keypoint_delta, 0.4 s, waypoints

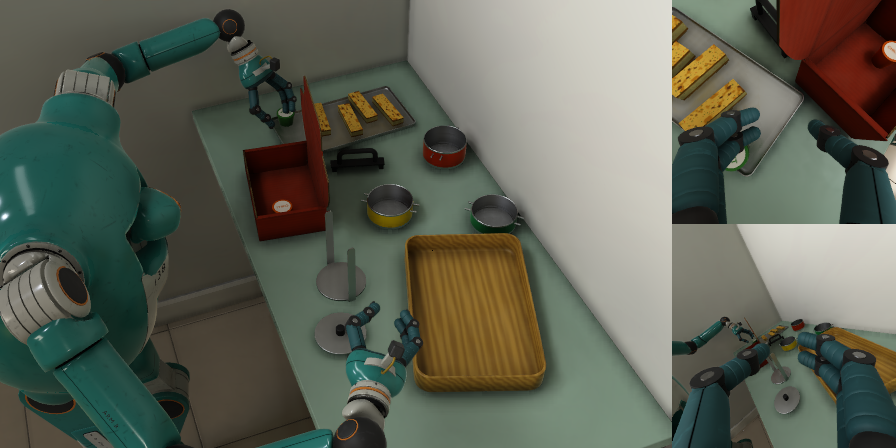R 55 1062 839, 20 7 98, 91 36 -21, 30, tips 0 -24 145, 12 23 147, -12 23 147. L -165 1280 1623, 44 84 -33, -56 -2 -82, 51, tips 0 35 146, 12 -34 146, -12 -33 146. Base. Camera 2151, -2 71 70, 100 2 0

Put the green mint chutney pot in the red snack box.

R500500500496498501504501499t500500500i500500500m500500500 L503512551527511534492504561t500500500i500500500m500500500 B500500500
